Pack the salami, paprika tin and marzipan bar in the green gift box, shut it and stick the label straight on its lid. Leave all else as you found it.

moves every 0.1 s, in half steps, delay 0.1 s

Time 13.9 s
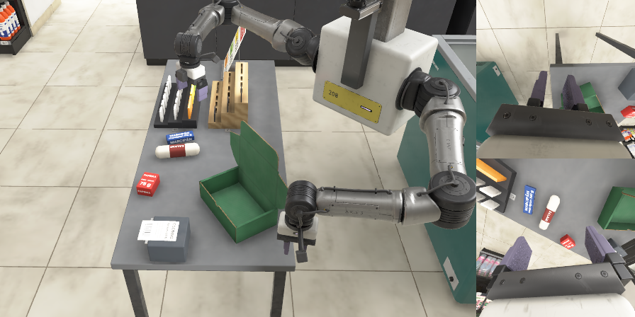C541 R458711575500600500574500433094e483665653 L543735426500600500401500517030e624679421

B501501554
B501501547
B501501539
B501501530
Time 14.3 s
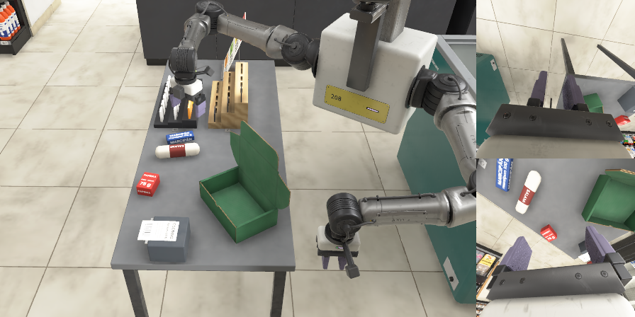C541 R458711553500600500583500445094e471664633 L563735418500600500400500502030e644679425

B501500520
B501500510
hold
hold
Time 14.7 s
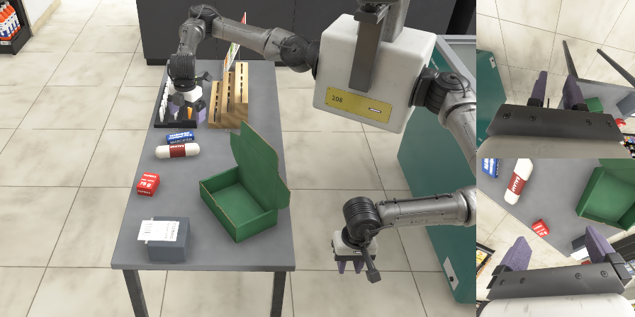C541 R458711547500600500585500448094e468664628 L568735416500600500400500498030e649679426

hold
hold
hold
hold
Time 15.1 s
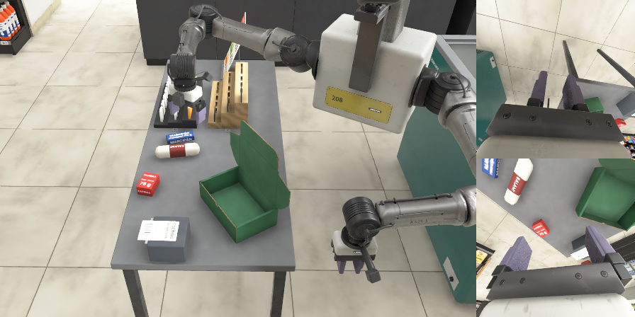C541 R458711547500600500585500448094e468664628 L568735416500600500400500498030e649679426

R494514515500484500500
R486528531500468500500
R484532538500464500500
R487532535500462500500
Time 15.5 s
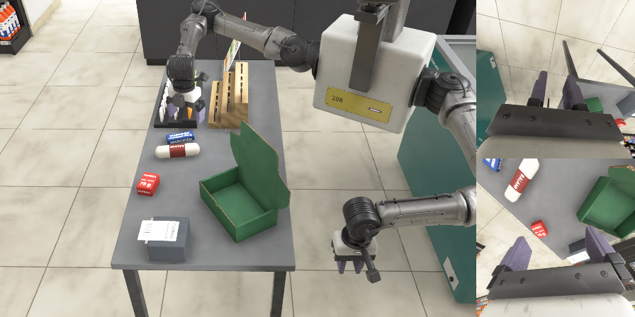C541 R456715552500600500593500464094e471659632 L568735416500600500400500498030e649679426

R489532534500462500500
R489530534500462500500
R490530536500464500500
R490532536500464500476
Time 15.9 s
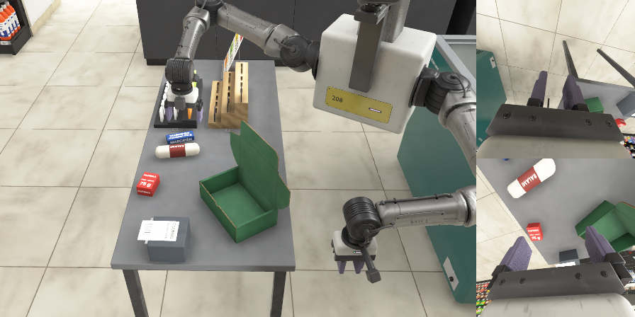C541 R453722559500600500600500492094e474653635 L568735416500600500400500498030e649679426

R488532537500462500500
R490530539500462500500
R490530539500462500500
R490530539500462500500
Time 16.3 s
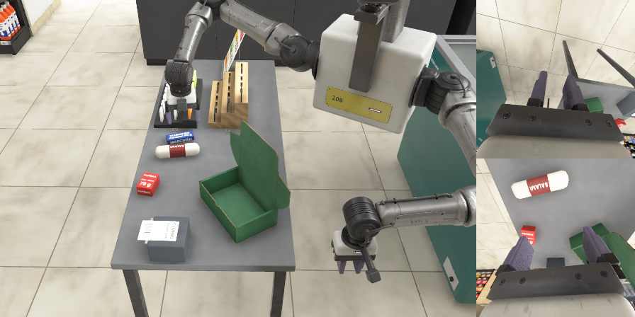C541 R451729568500600500598500520077e477649637 L568735416500600500400500498030e649679426

R490530539500464500500
R490528539500464500500
R490528539501462502500
R491528540501462502500
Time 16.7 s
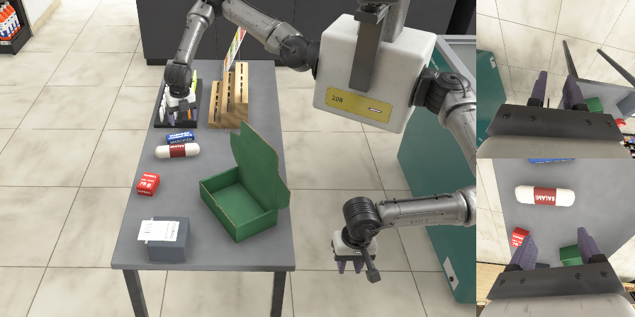C541 R449735576500600500589500546070e479647639 L568735416500600500400500498030e649679426

R491528540500464500500
R490528539500462500500
R491526537500462500500
R491526537500462500500
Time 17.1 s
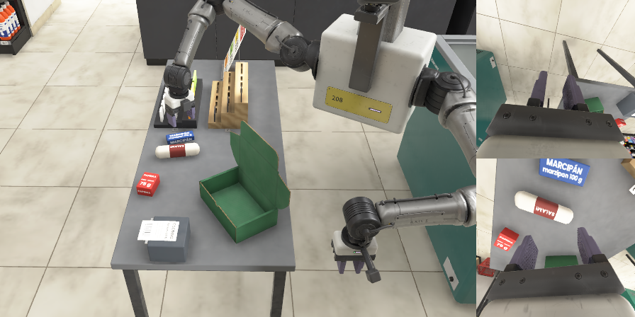C541 R447741584500600500572500569070e481646640 L568735416500600500400500498030e649679426

R490526536500462500500
R489526534500464500500
R490524533500464500500
R490524533500462500500
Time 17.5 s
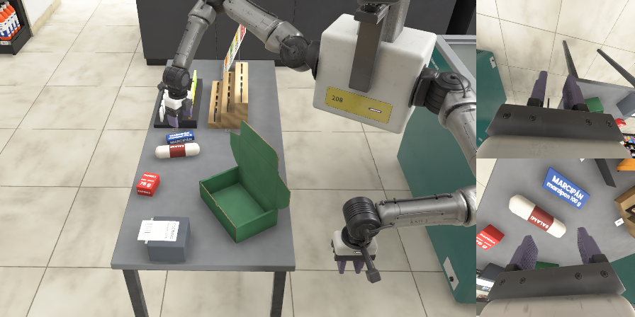C541 R445747592500600500551500586070e481646640 L568735416500600500400500498030e649679426

R490522533500462500500
R492522529500462500500
R493522526500464500500
R491522525500464500500
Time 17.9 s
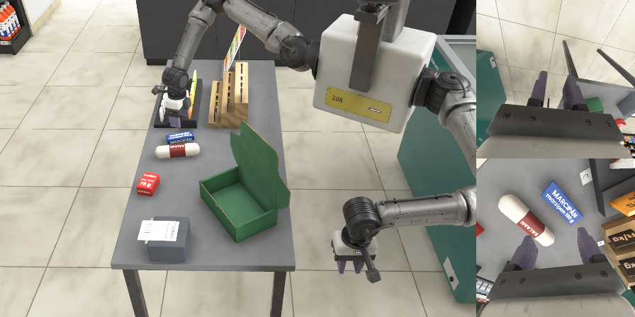C541 R443752598501600500525500597070e481647640 L568735416500600500400500498030e649679426

R492522522501462502500
R493522521501462502500
R494522518500462500500
R495522514500462500500
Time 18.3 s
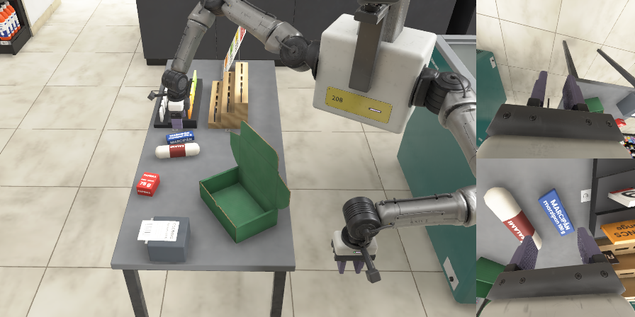C541 R441757603500600500497500600070e480649640 L568735416500600500400500498030e649679426

R497522510500464500500
R498520507500466500500
R498512504500478500500
hold
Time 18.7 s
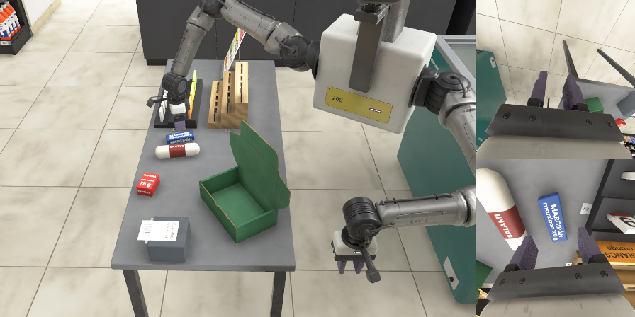C541 R441761604500600500473500596070e479651640 L568735416500600500400500498030e649679426

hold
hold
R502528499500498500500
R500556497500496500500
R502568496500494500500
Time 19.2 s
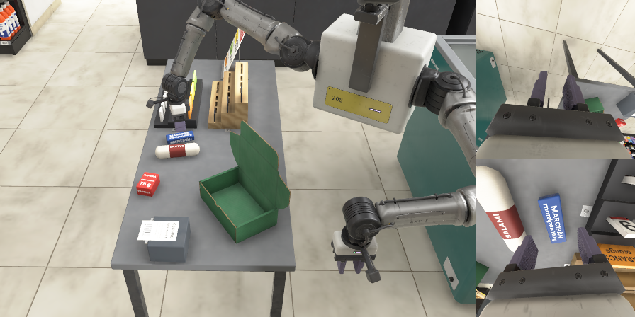C541 R441765604500600500472500596070e476655638 L568735416500600500400500498030e649679426

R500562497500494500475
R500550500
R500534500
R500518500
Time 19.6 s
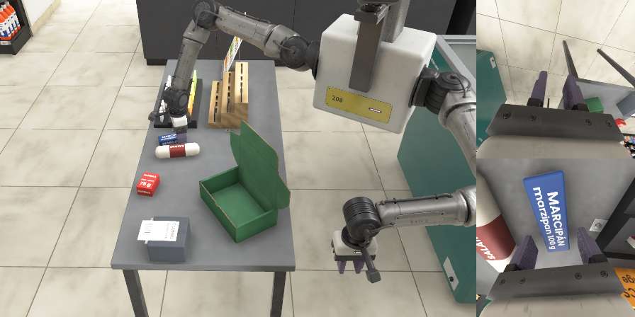C541 R441777604500600500469500595070e472662634 L568735416500600500400500498030e649679426

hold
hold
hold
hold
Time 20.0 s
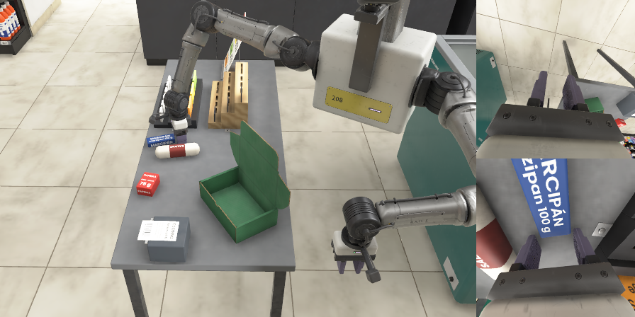C541 R441778604500600500469500595049e472663634 L568735416500600500400500498030e649679426

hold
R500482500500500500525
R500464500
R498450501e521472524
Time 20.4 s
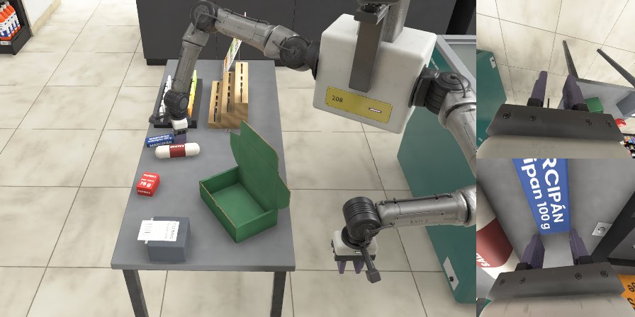C541 R441776604500600500469500595045e473660635 L568735416500600500400500498030e649679426

R500444500e523468523
R500442500
R500444500
R500464500
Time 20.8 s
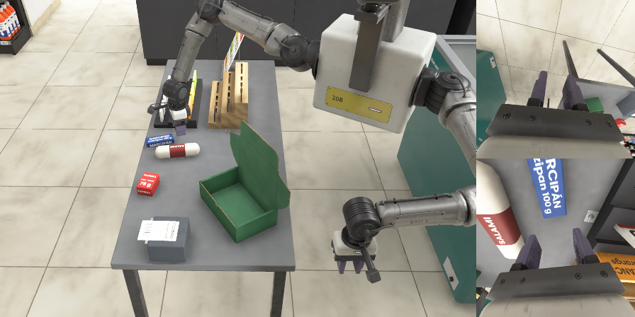C541 R441764604500600500469500595065e478653640 L568735416500600500400500498030e649679426

R500488500
hold
hold
R460504488
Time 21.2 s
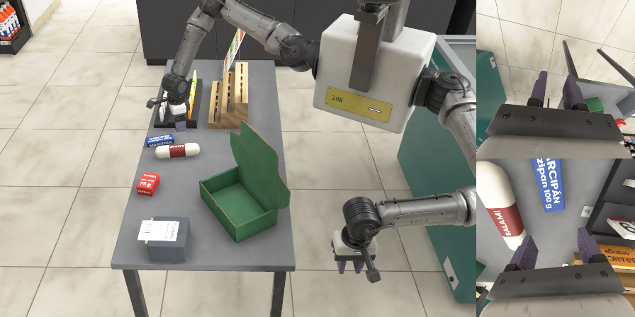C541 R441761604500600500469500595070e479652640 L568735416500600500400500498030e649679426

R422506478500502500500
R408500473
R417494478498502501500
R451496490
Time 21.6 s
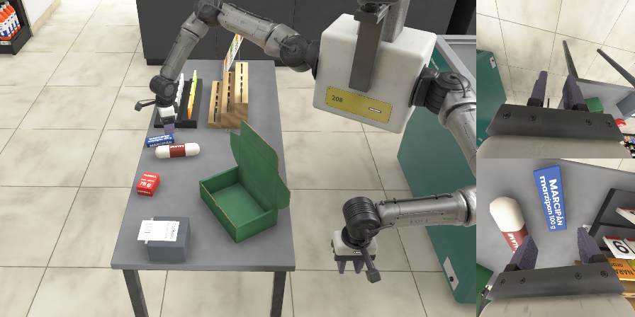C541 R426761600500600500470500595070e473661636 L568735416500600500400500498030e649679426

R483498498
hold
R500500500
R500504500
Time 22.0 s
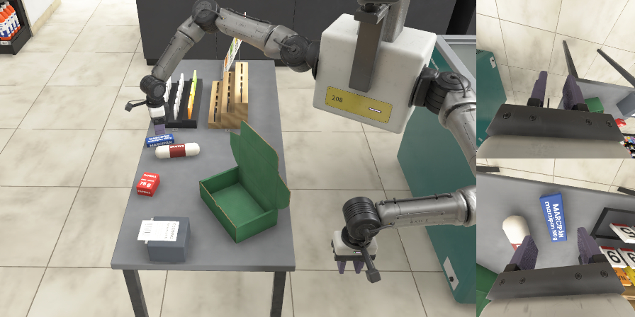C541 R421761599500600500471500596070e473662635 L568735416500600500400500498030e649679426

R500528500
R500554500
R500566500
R500564500502500499475
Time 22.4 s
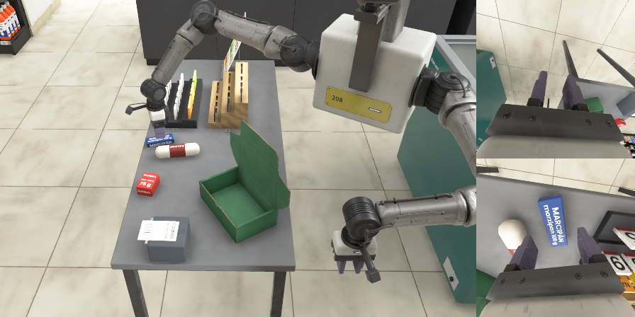C541 R421768599500600499471500596070e470667632 L568735416500600500400500498030e649679426

R498550501
R500536500
R500518500
hold
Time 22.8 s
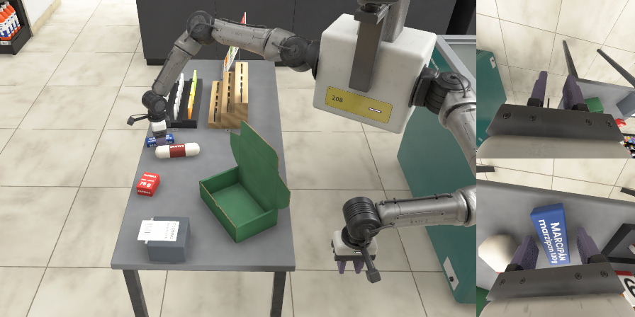C541 R421778599501600500470500596059e468672629 L568735416500600500400500498030e649679426

hold
hold
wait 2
R500500500500500500497
R500500500500500500496
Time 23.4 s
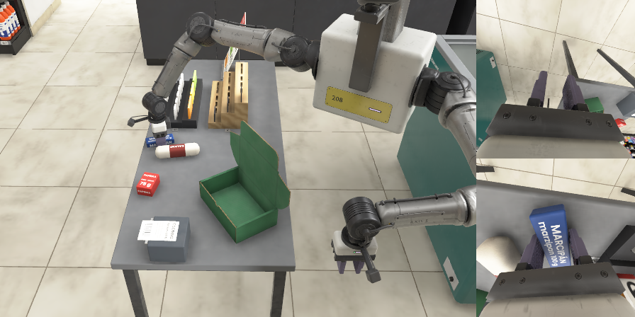C541 R421778599500600500471500596045e468672629 L568735416500600500400500498030e649679426

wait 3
R500500500500500500497
hold
hold
R503484500500504500500
